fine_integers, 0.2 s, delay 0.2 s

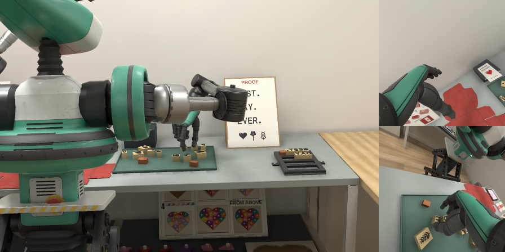R 457 -336 64, 0 0 -100, -78 62 0, 24, tips 15 20 125, 16 74 126, 6 43 74, -10 40 66, -21 39 60. L 587 51 401, 0 0 -100, -100 0 0, 96, tips 15 12 123, 21 -106 124, 4 -106 125, -13 -107 122, -28 -104 102. Base. Camera -1196 -367 551, 97 2 -25, 1 -100 -4
45737,-33628,6355,-13657,28223,37,2354,1487,1995,12468,1557,7383,12562,587,4315,7364,-966,4031,6620,-2146,3886,5960,58727,5096,40069,22206,-22205,66,9600,1512,1200,12309,2106,-10568,12422,401,-10623,12529,-1250,-10687,12155,-2811,-10442,10219,0,0,0

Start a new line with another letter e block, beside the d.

46595,-32627,5273,-15291,27381,3,2394,1493,2003,12469,1552,7316,12558,580,4360,7339,-972,4027,6550,-2127,3880,5963,58693,5057,40103,22201,-22206,67,9600,1512,1200,12309,2106,-10568,12422,401,-10623,12529,-1250,-10687,12155,-2811,-10442,10219,2,3,1
